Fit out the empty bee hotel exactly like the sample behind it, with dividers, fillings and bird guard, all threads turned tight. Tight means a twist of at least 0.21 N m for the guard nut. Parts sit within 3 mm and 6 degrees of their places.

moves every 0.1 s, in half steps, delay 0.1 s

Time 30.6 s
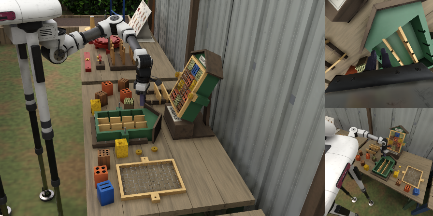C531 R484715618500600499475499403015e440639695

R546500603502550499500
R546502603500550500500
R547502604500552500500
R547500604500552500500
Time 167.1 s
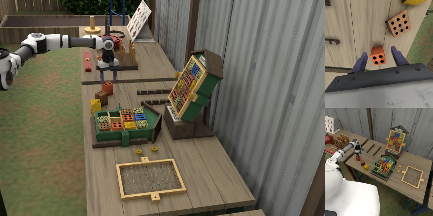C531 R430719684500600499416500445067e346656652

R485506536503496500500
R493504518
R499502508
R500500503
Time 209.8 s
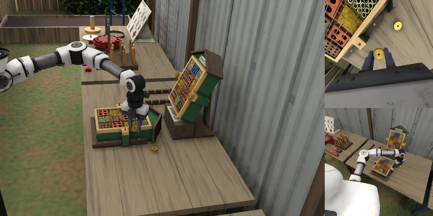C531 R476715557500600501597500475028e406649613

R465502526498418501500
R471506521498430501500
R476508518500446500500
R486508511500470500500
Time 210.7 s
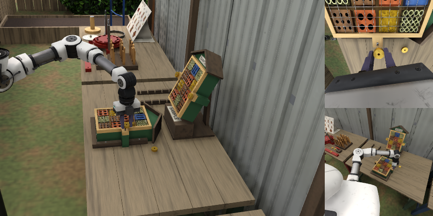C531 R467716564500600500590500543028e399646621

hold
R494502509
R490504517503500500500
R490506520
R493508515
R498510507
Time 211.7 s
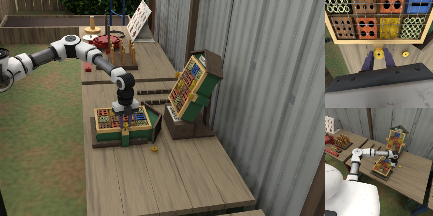C531 R466719567500600501590500543028e397646623

hold
R500500500
hold
R500502500
R500506500
R500510500
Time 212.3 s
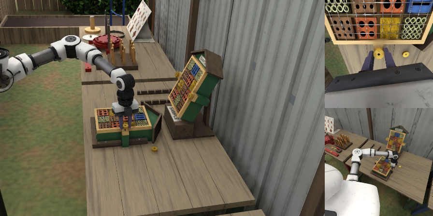C531 R465720567500600501590500543028e397647623

R500512500
R500510500
hold
R500504500
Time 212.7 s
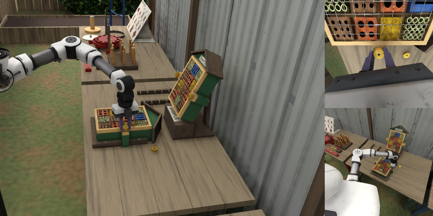C531 R465722567500600501590500543027e397648623

hold
hold
R500502500500548500500
R500502500500598500500
R500502500500624500500
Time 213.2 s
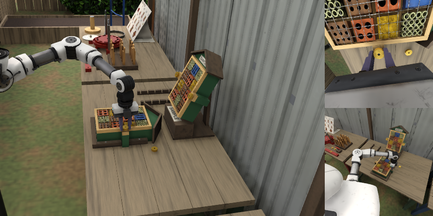C531 R465722567500600501597500523027e397648623

R500502500500626500500
R500502500500626500500
R500502500500624500500
R500502500500624500500e500516503
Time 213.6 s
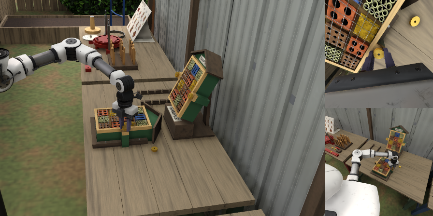C531 R465722567501600501573500431027e397651624

R500502500500624500500
R500502500500626500500
R500502500500626500500
R500502500500624500500
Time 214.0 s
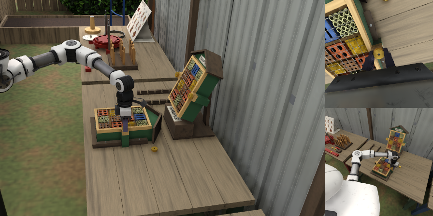C531 R465722567501600500504500400027e397653625

R500502500500624500500
R500502500500626500500
R500502500500626500500
R500502500500624500500
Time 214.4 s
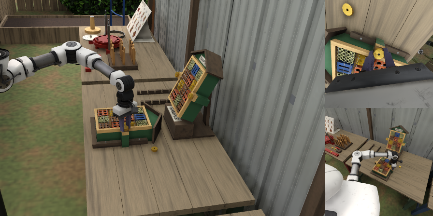C531 R465722567501600499418500442027e397655625

R500502500500624500500
R500502500500626500500
R500502500500626500500
R500502500500624500500
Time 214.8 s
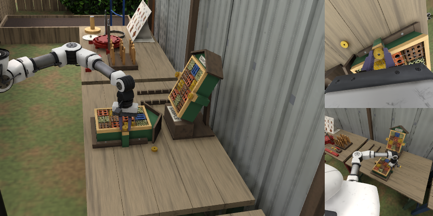C531 R465722567500600499404500527027e397656625

R500502500500624500500
R500502500499626498500
R500502500499626498500
R500502500500624500500
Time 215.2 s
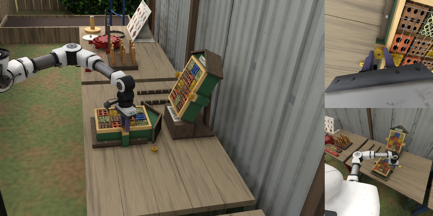C531 R465722567500600499450500586027e397657625

R500502500500624500500
R500502500500626500500
R500502500500618500500
R500502500500576500500
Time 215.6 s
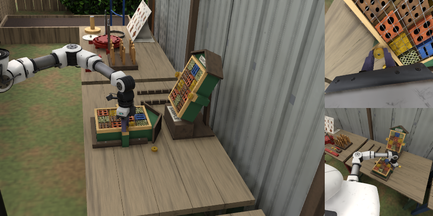C531 R465722567499600500534500594027e397658625

R500502500500530500500
hold
hold
R500502500500500500510
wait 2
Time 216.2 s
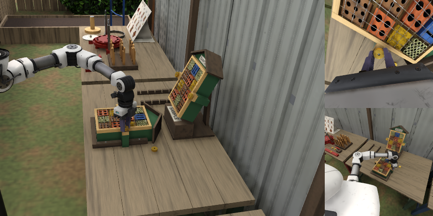C531 R465722567499600500555500583027e397658625

hold
hold
hold
R500500500500492500500
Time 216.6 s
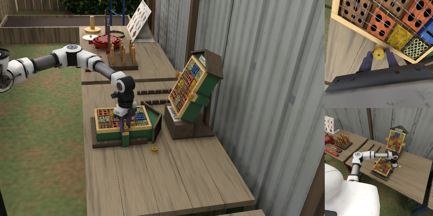C531 R465722567499600500555500583037e397658625

R500498500500450500500e500504500
R500498500500406497500
R500498500500380497500
R500498500500374500500
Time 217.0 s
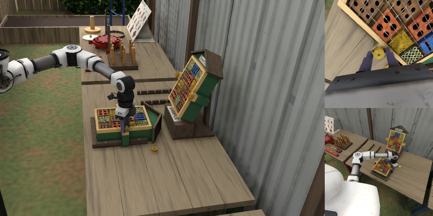C531 R465722567500600500525500597037e397658625

R500500500498374501500
R500502500500374500500
R500500500500374500500e502498499
R500500500500374500500
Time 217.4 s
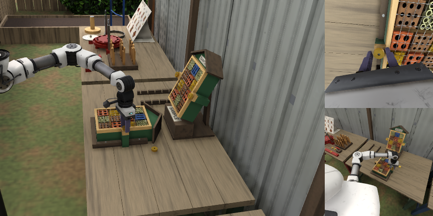C531 R465722567500600500432500573037e397657625

R500500500500374500500
R500502500500374500500
R502498499499374498500
R500498500500374500500
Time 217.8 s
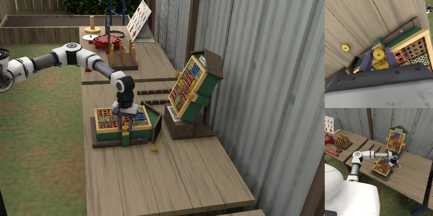C531 R465722567500600500400500504037e397656625

R500500500500374500500e502498499
R500502500500374500500
R500502500500374500500
R500500500500374500500
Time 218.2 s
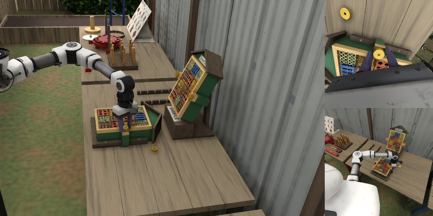C531 R465722567500600500443500418037e397655625

R500498500500374500500
R500500500500374500500
R500500500500374500500
R500500500500374500500
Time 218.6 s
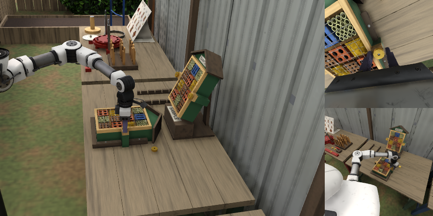C531 R465722567500600500517500401037e397653625

R500500500500374500500
R500500500500374500500e498496501
R500500500500374500500
R500500500500374500500
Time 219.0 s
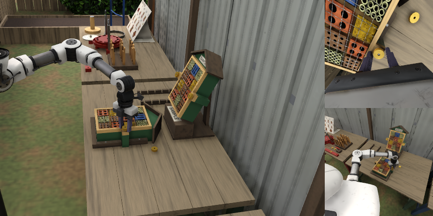C531 R466722567500600500592500461037e397651625

R500500500500374500500
R500500500500382500480
R500500500500424500500
R499500498500468500500
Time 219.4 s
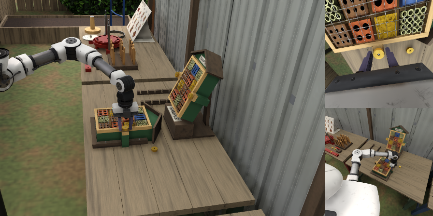C531 R466722567500600500593500536037e397649624

hold
R500500500
hold
R500500500500510500500
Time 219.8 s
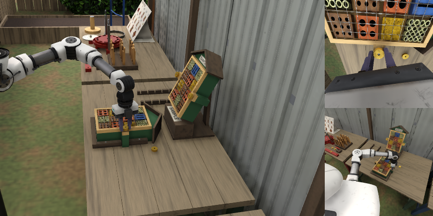C531 R465722567500600500587500548029e397648624

R500500500500550500500
R500500500500596500500
R500500500500620500500
R500500500500626500500
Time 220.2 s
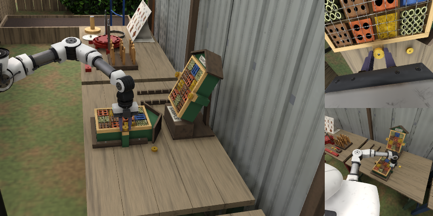C531 R465722567500600500600500506029e397650624

R500500500500626500500
R500500500500626500500
R500500500500626500500
R500500500500626500500
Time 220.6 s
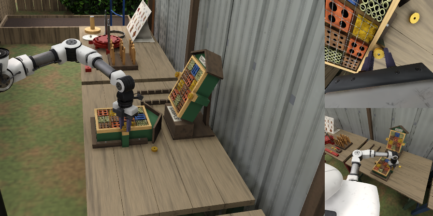C531 R465722567500600500575500434029e397651625

R500500500500626500500e498518504
R500500500500626500500
R500500500500626500500
R500500500500626500500
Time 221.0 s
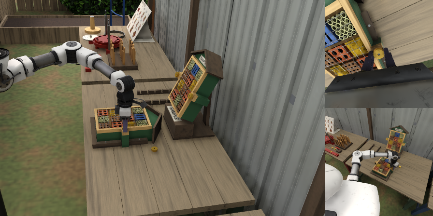C531 R465722567500600500496500400029e397654625

R500500500500626500500
R500500500500626500500
R500500500500626500500
R500500500500626500500
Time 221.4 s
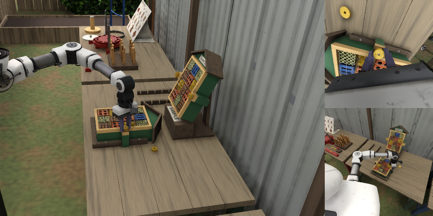C531 R465722567500600500420500440029e397655625

R500500500499626498500
R500500500499628498500
R500500500500628500500
R500500500502626499500
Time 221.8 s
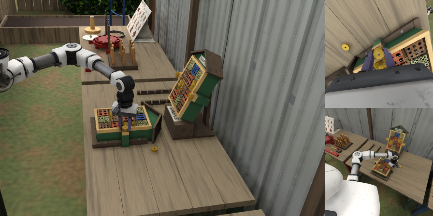C531 R465722567500600500407500536029e397657625

R500500500500626500500
R500500500500626500500
R500500500500626500500
R500500500500626500500e502508499
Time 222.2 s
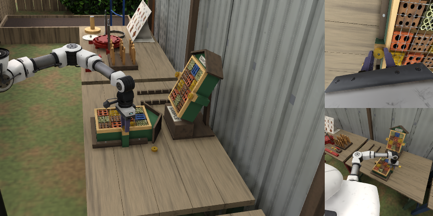C531 R465722567500600500459500591029e397657625

R500502500500626500500
R500502500500618500500
R500500500500576500500
R500500500500532500500
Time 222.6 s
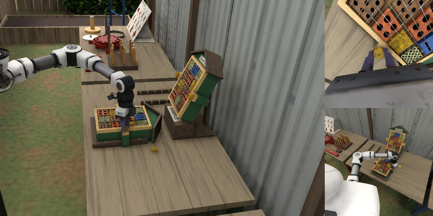C531 R465722567500600500543500590029e397658625

hold
hold
R500500500500500500510
R500500500500500500508
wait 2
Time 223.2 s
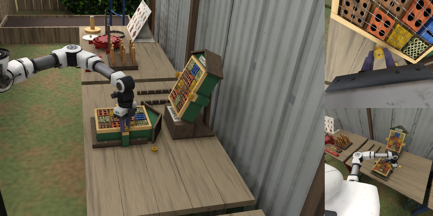C531 R465722567500600500556500583029e397658625

hold
hold
R500500500500490500500
R500500500500450500500
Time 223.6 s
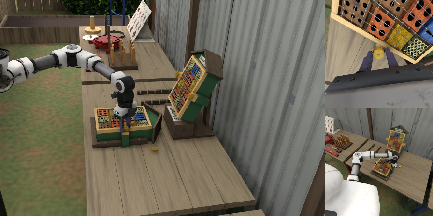C531 R465722567500600500555500583037e397658625

R500500500500406500500
R500500500500380500500
R500500500500374500500e502500499
R500500500500374500500
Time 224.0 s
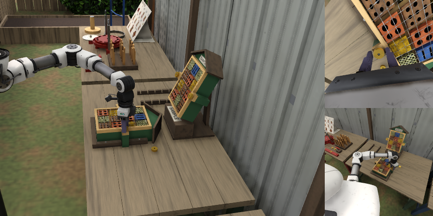C531 R466722567500600500504500600037e397658625

R500500500500374500500
R500500500500374500500
R500500500500374500500
R500500500500374500500
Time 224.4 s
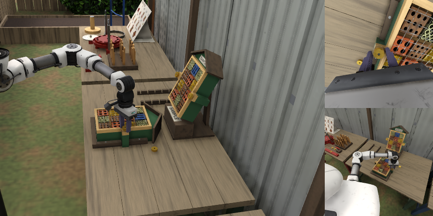C531 R466722567500600500418500557037e397657625

R500500500500374500500
R500500500500374500500
R500500500500374500500
R500500500500374500500e498498501
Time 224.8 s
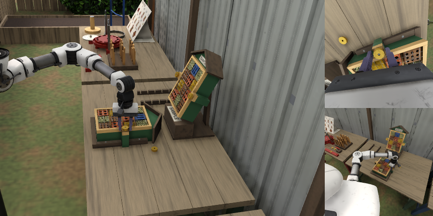C531 R465722567500600500404500471037e397655625

R500500500500374500500
R500500500500374500500
R500500500500374500500
R500500500500374500500
